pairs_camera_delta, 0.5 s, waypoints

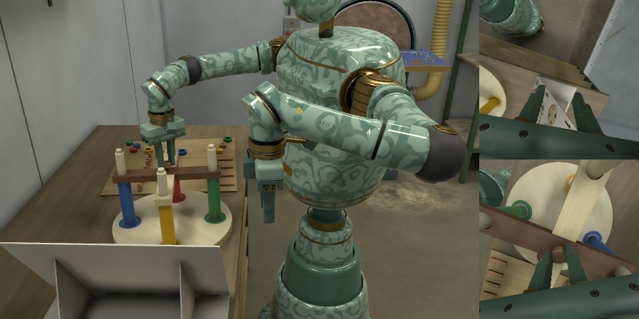R -202 8 1220, 2 89 45, -77 30 -56, 22. L 54 97 862, 3 90 44, 5 44 -90, 44. Base. Camera 769, -2 -89 -45

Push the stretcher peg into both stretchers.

R: position x=+0 y=+12 z=+6 rotation rx=+0.1 ry=+0.1 rz=-0.1 grip=-22 | L: position x=-1 y=+0 z=+0 grip=+1 | base forward=+0 left=+0 turn_left=+0.0
